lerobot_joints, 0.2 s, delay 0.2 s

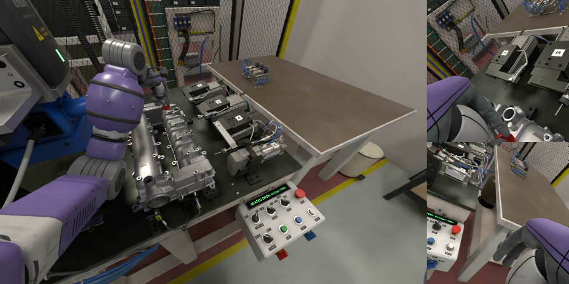R joints -34 39 89 118 93 -99 -30, 146 -515 1127, 2 1 -100, 98 18 2, 65, tips 16 7 124, 24 86 125, 6 87 125, -10 40 66. L joints 58 20 -9 95 19 -99 14, 578 246 1136, 6 -2 -100, -99 -8 -6, 0, tips 15 -42 123, 23 -56 125, 6 -56 125, -10 -43 56. Torso joints 528. Base. Head 6 45. Camera 99 9 1426, 70 7 -71, 10 -99 0
{"right_j1.pos": -34.3, "right_j2.pos": 39.3, "right_j3.pos": 88.8, "right_j4.pos": 118.0, "right_j5.pos": 92.7, "right_j6.pos": -98.7, "right_j7.pos": -29.9, "right_grip.pos": 67, "right_thumb_x.pos": 15.6, "right_thumb_y.pos": 6.9, "right_thumb_z.pos": 124.1, "right_index_x.pos": 23.8, "right_index_y.pos": 86.3, "right_index_z.pos": 125.3, "right_middle_x.pos": 6.1, "right_middle_y.pos": 86.8, "right_middle_z.pos": 125.1, "right_ring_x.pos": -10.4, "right_ring_y.pos": 40.3, "right_ring_z.pos": 66.1, "left_j1.pos": 58.2, "left_j2.pos": 20.0, "left_j3.pos": -8.8, "left_j4.pos": 94.7, "left_j5.pos": 18.9, "left_j6.pos": -99.1, "left_j7.pos": 14.0, "left_grip.pos": 0, "left_thumb_x.pos": 15.5, "left_thumb_y.pos": -41.8, "left_thumb_z.pos": 123.0, "left_index_x.pos": 22.8, "left_index_y.pos": -56.5, "left_index_z.pos": 125.3, "left_middle_x.pos": 6.0, "left_middle_y.pos": -55.9, "left_middle_z.pos": 124.8, "left_ring_x.pos": -10.0, "left_ring_y.pos": -42.8, "left_ring_z.pos": 55.7, "t1.pos": 527.7, "forward.pos": 0.0, "left.pos": 0.0, "turn_left.pos": 0.0, "pan.pos": 6.0, "tilt.pos": 44.9}

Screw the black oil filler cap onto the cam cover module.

{"right_j1.pos": -34.3, "right_j2.pos": 39.3, "right_j3.pos": 88.9, "right_j4.pos": 118.0, "right_j5.pos": 92.7, "right_j6.pos": -98.7, "right_j7.pos": -29.9, "right_grip.pos": 67, "right_thumb_x.pos": 15.4, "right_thumb_y.pos": 7.1, "right_thumb_z.pos": 124.1, "right_index_x.pos": 23.8, "right_index_y.pos": 86.2, "right_index_z.pos": 125.3, "right_middle_x.pos": 6.2, "right_middle_y.pos": 87.5, "right_middle_z.pos": 125.2, "right_ring_x.pos": -10.4, "right_ring_y.pos": 40.2, "right_ring_z.pos": 65.6, "left_j1.pos": 72.7, "left_j2.pos": 15.6, "left_j3.pos": -12.7, "left_j4.pos": 62.8, "left_j5.pos": 11.6, "left_j6.pos": -86.1, "left_j7.pos": 15.3, "left_grip.pos": 0, "left_thumb_x.pos": 15.6, "left_thumb_y.pos": -51.5, "left_thumb_z.pos": 119.2, "left_index_x.pos": 21.8, "left_index_y.pos": -50.1, "left_index_z.pos": 123.4, "left_middle_x.pos": 5.5, "left_middle_y.pos": -49.9, "left_middle_z.pos": 121.7, "left_ring_x.pos": -9.9, "left_ring_y.pos": -42.0, "left_ring_z.pos": 56.2, "t1.pos": 527.7, "forward.pos": -0.3, "left.pos": 0.0, "turn_left.pos": 0.0, "pan.pos": 6.0, "tilt.pos": 44.9}
